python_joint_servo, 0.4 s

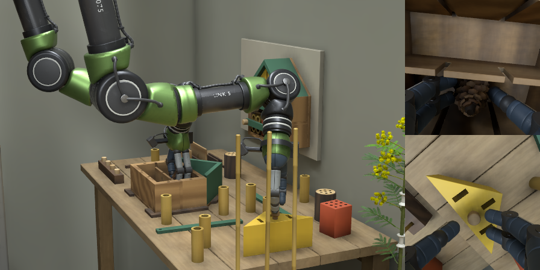R joints 15 4 91 -33 -110 -69, 440 -363 108, 5 5 -100, 68 73 8, 30, tips 0 -24 145, 12 23 147, -12 23 147. L joints -32 8 74 -35 -99 -69, 448 58 48, -3 -2 -100, 18 98 -2, 36, tips 0 27 145, 12 -27 146, -12 -26 147. Torso joints 828. Base. Camera -424 -1413 555, 53 82 -22, 84 -55 -1
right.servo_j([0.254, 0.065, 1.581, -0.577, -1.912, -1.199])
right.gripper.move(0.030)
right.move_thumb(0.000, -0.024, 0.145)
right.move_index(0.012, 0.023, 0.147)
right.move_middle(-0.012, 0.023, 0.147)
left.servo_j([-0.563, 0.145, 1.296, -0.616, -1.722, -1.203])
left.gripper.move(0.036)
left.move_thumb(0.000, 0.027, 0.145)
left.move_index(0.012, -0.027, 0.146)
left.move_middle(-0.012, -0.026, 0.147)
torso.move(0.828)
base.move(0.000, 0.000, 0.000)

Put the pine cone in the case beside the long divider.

right.servo_j([0.253, 0.066, 1.580, -0.577, -1.912, -1.199])
right.move_index(0.012, 0.023, 0.146)
right.move_middle(-0.012, 0.023, 0.146)
left.servo_j([-0.564, 0.146, 1.295, -0.616, -1.721, -1.200])
left.move_thumb(0.000, 0.028, 0.145)
left.move_middle(-0.012, -0.027, 0.147)
